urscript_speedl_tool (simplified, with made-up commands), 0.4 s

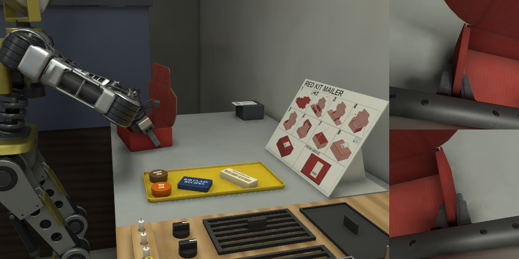R -152 439 1319, 46 86 20, 40 0 -92, 9. L -243 436 1548, 51 83 21, 39 0 -92, 9. Base. Camera 465, 0 28 96, 100 1 0

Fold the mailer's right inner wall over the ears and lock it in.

right: speedl(in_tool([0.055, 0.069, 0.033, -0.02, 0.01, 0.04]), a=5)
right: rq_move(236)
left: speedl(in_tool([0.061, 0.069, 0.042, -0.02, -0.01, 0.03]), a=5)
left: rq_move(255)
set_base([-0.001, 0.000, 0.001])
